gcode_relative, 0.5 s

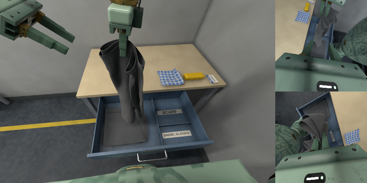R 437 6 1210, 1 11 -99, 98 -18 -1, 7. L 428 156 1250, 1 -71 -70, -100 0 -2, 50. Base. Head -6 52. Camera 134 -7 1389, 62 -6 -78, -10 -100 0

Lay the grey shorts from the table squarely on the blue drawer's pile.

T1 G91 G1 X-0.2 Y1.8 Z-1.0 A-6.0 B0.9 C-4.9 S6.9
T2 G91 G1 X0.3 Y-26.1 Z3.8 A-0.9 B0.2 C-0.1 S49.9
